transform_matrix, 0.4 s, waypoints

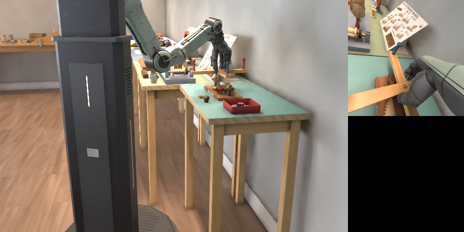R 585 -353 917, 0 1 -100, 94 -34 0, 49, tips 20 22 148, 30 90 150, 8 90 150, -13 52 67. Base. Camera -1243 -601 1216, 92 25 -29, 26 -97 -1
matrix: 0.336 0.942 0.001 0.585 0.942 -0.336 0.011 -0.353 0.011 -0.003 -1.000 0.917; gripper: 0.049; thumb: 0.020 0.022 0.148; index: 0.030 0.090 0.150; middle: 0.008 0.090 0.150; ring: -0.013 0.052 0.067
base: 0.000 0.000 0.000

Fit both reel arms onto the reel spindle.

matrix: 0.366 0.931 0.002 0.586 0.931 -0.366 0.005 -0.354 0.006 0.000 -1.000 0.913; gripper: 0.033; thumb: 0.021 0.053 0.140; index: 0.031 0.075 0.147; middle: 0.006 0.074 0.145
